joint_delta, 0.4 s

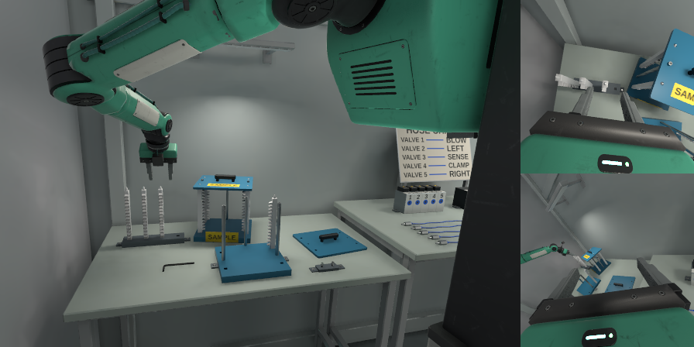R joints -32 20 54 123 -69 70 -44, 354 -468 441, 82 56 -16, 49 -81 -32, 110. L joints 62 49 -80 76 63 -48 23, 739 383 254, 46 -7 -88, -17 -99 -1, 52. Torso joints 893. Base. Camera -314 464 499, 90 -38 -22, -38 -92 3

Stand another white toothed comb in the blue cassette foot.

L496504504499493507517500 B500500500
